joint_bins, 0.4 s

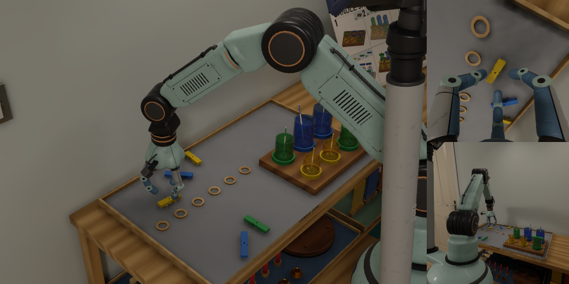R joints -22 37 86 -5 49 34, 506 215 57, 0 0 -100, 99 -15 0, 46, tips 0 -31 147, 27 15 147, -27 15 147. Torso joints 246. Base. Camera -315 882 948, 57 -58 -58, -72 -70 -1

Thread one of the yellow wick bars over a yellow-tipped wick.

128 129 128 128 127 128 83 128 128 128 128 128 128 128 128 128 128 128 128 128
